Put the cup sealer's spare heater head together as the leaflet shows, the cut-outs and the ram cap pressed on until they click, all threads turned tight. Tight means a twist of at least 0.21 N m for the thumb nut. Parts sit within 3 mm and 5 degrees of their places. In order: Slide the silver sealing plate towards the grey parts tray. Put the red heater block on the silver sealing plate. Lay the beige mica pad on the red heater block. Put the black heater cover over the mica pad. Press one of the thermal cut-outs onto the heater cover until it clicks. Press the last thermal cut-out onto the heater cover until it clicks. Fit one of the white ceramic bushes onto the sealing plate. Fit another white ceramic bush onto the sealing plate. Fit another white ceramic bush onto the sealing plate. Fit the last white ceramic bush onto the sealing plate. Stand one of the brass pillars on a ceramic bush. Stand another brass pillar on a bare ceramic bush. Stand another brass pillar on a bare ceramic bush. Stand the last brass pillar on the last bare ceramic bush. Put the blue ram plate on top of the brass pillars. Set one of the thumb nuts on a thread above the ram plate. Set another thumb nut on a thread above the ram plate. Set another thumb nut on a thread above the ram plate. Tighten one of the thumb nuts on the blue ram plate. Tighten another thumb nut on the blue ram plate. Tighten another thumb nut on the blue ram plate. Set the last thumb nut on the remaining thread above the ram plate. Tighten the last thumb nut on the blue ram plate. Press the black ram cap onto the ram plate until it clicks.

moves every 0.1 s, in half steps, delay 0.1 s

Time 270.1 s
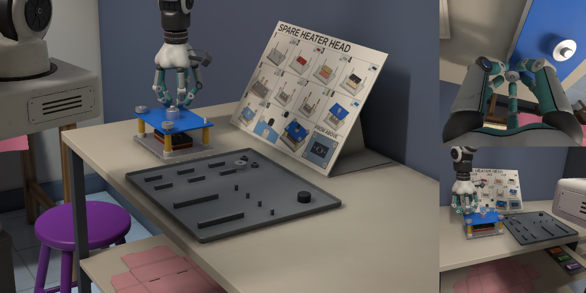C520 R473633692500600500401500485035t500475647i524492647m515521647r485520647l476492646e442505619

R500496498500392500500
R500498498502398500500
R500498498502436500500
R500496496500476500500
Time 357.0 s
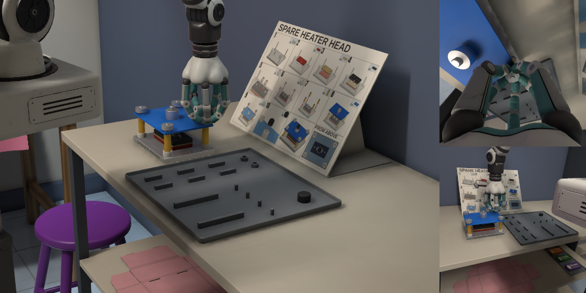C520 R492633660500600500550500413019t500482647i514489645m512512646r496517646l482500646e452494605

R498494496500504500500i476521479m474481477r507466476l533496478
Rt501524485i476522479r506466476l534495478
R498494496500506500500
R498494496500526500500t501524484i476523478r505465475l534494477
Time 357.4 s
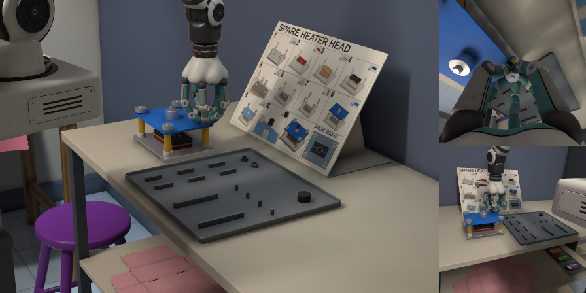C520 R492633660500600500546500411019t500482647i514490646m512512646r495517646l482499646e452494605

R498494496500544500500t501524484i477524478r505464475l534494477
R498494496500534500500t501524484i477525478r504464475l535493477
Rt501524484i477526478m473482478r504463475l535492477
hold
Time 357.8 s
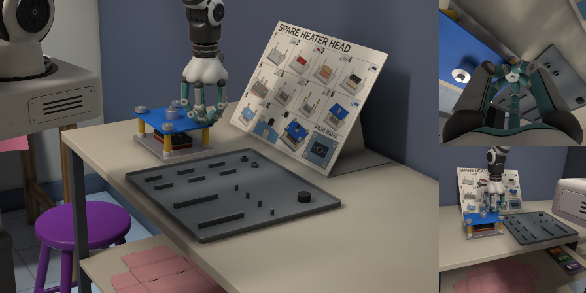C520 R492633660500600500527500404019t500482647i514490646m512512646r495517646l482498646e452494605

R498494496500504500500t501525484i477527478r503462475l535492477
Rt501525484i478528477r503462474
hold
Rt501519489i481521483m482482484r504469480l528501482
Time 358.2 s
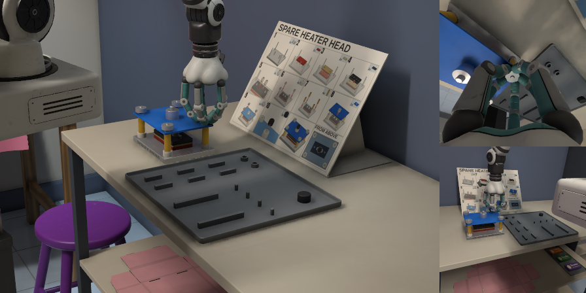C520 R492633660500600500527500404019t500482647i515491646m511513646r494516646l482494646e452494605

Rt500507497i493506496m493494496r503490496l510500496
Rt500499500i500499500m501500500r501500500l500501500
Rr500501500
Rt500500499i500501499m500501499r499500499l500500499
